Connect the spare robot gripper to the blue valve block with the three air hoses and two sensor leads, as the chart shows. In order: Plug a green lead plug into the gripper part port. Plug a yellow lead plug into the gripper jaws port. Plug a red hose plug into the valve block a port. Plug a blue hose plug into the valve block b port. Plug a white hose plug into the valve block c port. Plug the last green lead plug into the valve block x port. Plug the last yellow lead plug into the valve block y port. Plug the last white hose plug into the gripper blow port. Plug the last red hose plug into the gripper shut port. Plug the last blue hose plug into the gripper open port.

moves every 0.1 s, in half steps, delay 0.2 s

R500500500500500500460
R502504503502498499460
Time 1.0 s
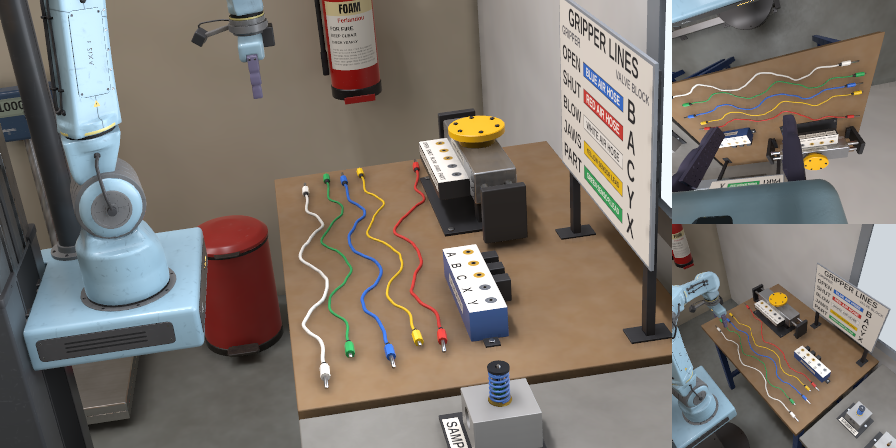C526 R446635695500600500490500599072e389558644

R503510508504496499460
R504520517509490499461
R509530528513482498500
R512542538518476497500
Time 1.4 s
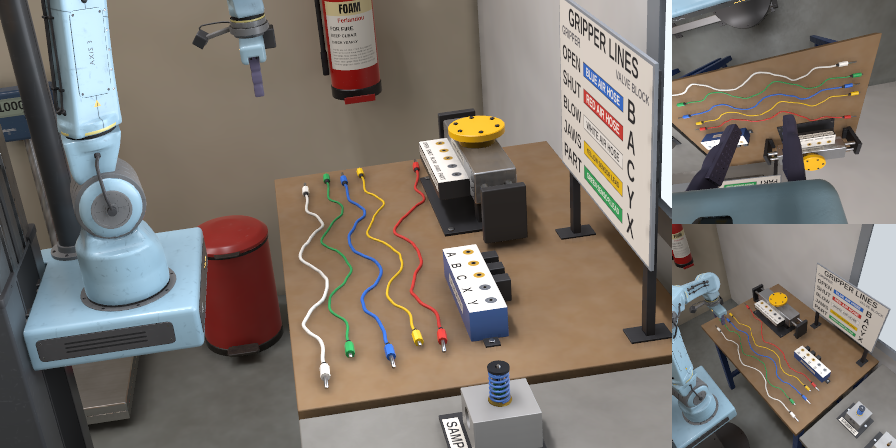C526 R447637697501600503486497599037e390558645

R515550546521474495500
R516554547523472494500
R516554547523470491500
R516554547522470490500
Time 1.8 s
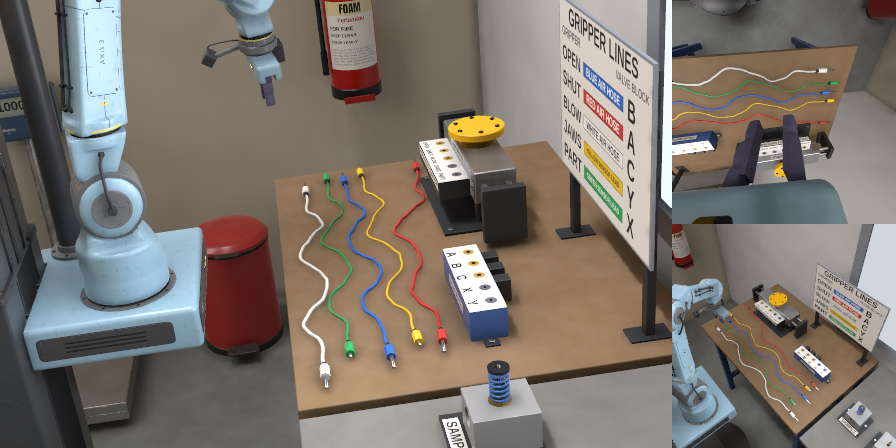C526 R450647706501598518466484593024e398559648

R516554547519470489500
R518554546519470489500
R518554546518468487500
R516554545514468485500
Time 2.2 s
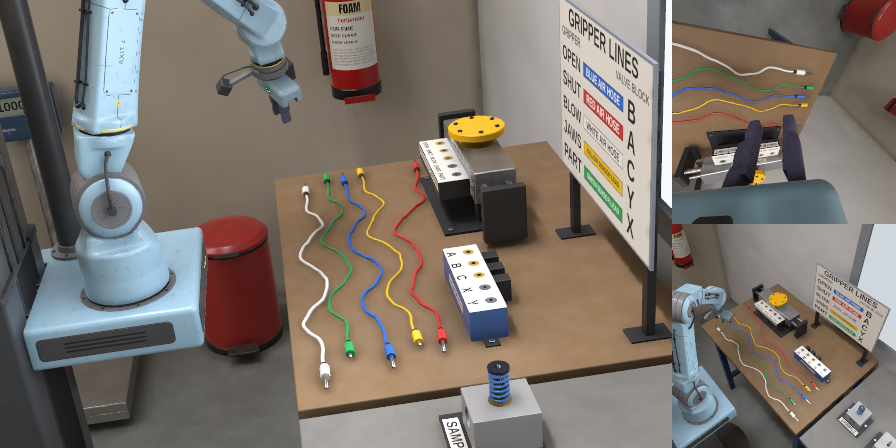C526 R453659717502594533445474579024e410562652

R516554547511466485500
R516554547509466484500
R516556545506466484500
R514556544501466484500
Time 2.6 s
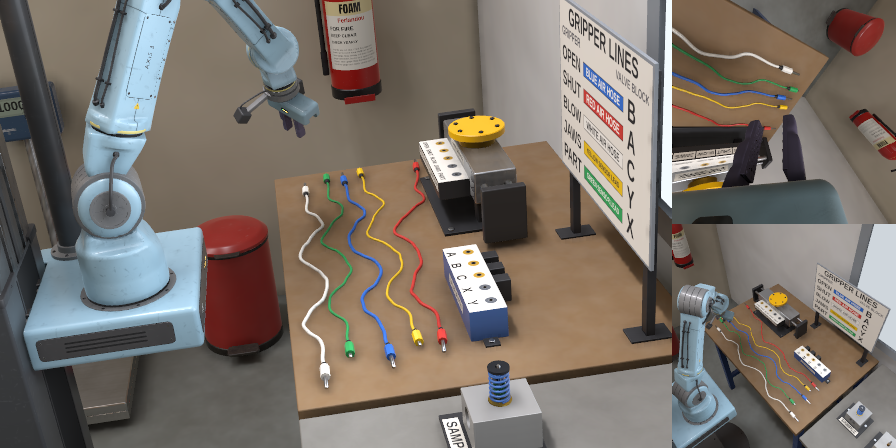C526 R457671727503591542424475560024e426568656

R515554546500464486500
R516556545497464485500
R517556542495466486500
R513554542491466487500
